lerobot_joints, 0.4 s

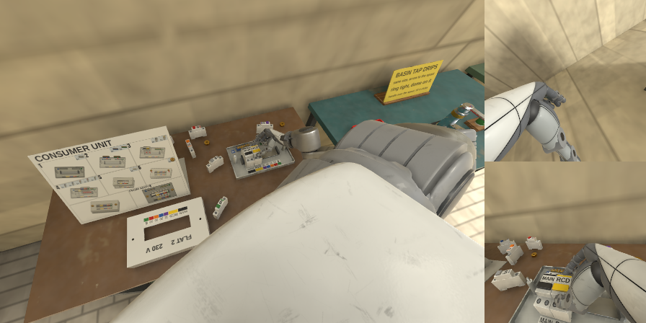R joints -26 62 -24 104 -19 -5 127, 411 -426 77, 28 61 -74, 88 -47 -5, 24, tips 14 23 134, 18 76 136, 7 49 68, -11 46 60. L joints -25 54 74 123 -95 52 -87, 378 538 671, 84 -53 7, -54 -84 7, 104, tips 9 10 133, 25 -112 135, 6 -113 135, -11 -113 131. Torso joints 934. Base. Head -43 58. Camera 101 -47 758, 38 -36 -85, -69 -73 0
{"right_j1.pos": -26.0, "right_j2.pos": 61.9, "right_j3.pos": -23.8, "right_j4.pos": 104.2, "right_j5.pos": -19.3, "right_j6.pos": -5.1, "right_j7.pos": 127.0, "right_grip.pos": 23, "right_thumb_x.pos": 14.0, "right_thumb_y.pos": 22.5, "right_thumb_z.pos": 134.0, "right_index_x.pos": 18.2, "right_index_y.pos": 76.5, "right_index_z.pos": 135.8, "right_middle_x.pos": 7.2, "right_middle_y.pos": 48.8, "right_middle_z.pos": 67.7, "right_ring_x.pos": -10.7, "right_ring_y.pos": 46.4, "right_ring_z.pos": 60.0, "left_j1.pos": -24.8, "left_j2.pos": 53.6, "left_j3.pos": 74.1, "left_j4.pos": 123.3, "left_j5.pos": -94.7, "left_j6.pos": 52.3, "left_j7.pos": -87.2, "left_grip.pos": 100, "left_thumb_x.pos": 8.8, "left_thumb_y.pos": 9.9, "left_thumb_z.pos": 133.1, "left_index_x.pos": 24.9, "left_index_y.pos": -112.5, "left_index_z.pos": 134.8, "left_middle_x.pos": 6.5, "left_middle_y.pos": -112.5, "left_middle_z.pos": 135.3, "left_ring_x.pos": -11.4, "left_ring_y.pos": -113.2, "left_ring_z.pos": 131.3, "t1.pos": 933.9, "forward.pos": 0.0, "left.pos": 0.0, "turn_left.pos": 0.0, "pan.pos": -43.3, "tilt.pos": 58.3}

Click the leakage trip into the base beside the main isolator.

{"right_j1.pos": -27.1, "right_j2.pos": 59.3, "right_j3.pos": -21.8, "right_j4.pos": 103.9, "right_j5.pos": -21.0, "right_j6.pos": -4.6, "right_j7.pos": 125.4, "right_grip.pos": 9, "right_thumb_x.pos": 21.0, "right_thumb_y.pos": 51.6, "right_thumb_z.pos": 126.0, "right_index_x.pos": 20.4, "right_index_y.pos": 47.8, "right_index_z.pos": 126.5, "right_middle_x.pos": 7.2, "right_middle_y.pos": 48.8, "right_middle_z.pos": 67.7, "right_ring_x.pos": -10.7, "right_ring_y.pos": 45.9, "right_ring_z.pos": 60.1, "left_j1.pos": -24.8, "left_j2.pos": 53.5, "left_j3.pos": 74.2, "left_j4.pos": 123.3, "left_j5.pos": -94.7, "left_j6.pos": 52.3, "left_j7.pos": -87.2, "left_grip.pos": 100, "left_thumb_x.pos": 8.8, "left_thumb_y.pos": 9.9, "left_thumb_z.pos": 133.1, "left_index_x.pos": 24.9, "left_index_y.pos": -112.5, "left_index_z.pos": 134.8, "left_middle_x.pos": 6.5, "left_middle_y.pos": -112.5, "left_middle_z.pos": 135.3, "left_ring_x.pos": -11.4, "left_ring_y.pos": -113.2, "left_ring_z.pos": 131.3, "t1.pos": 934.0, "forward.pos": 0.0, "left.pos": 0.0, "turn_left.pos": 0.0, "pan.pos": -43.3, "tilt.pos": 58.3}
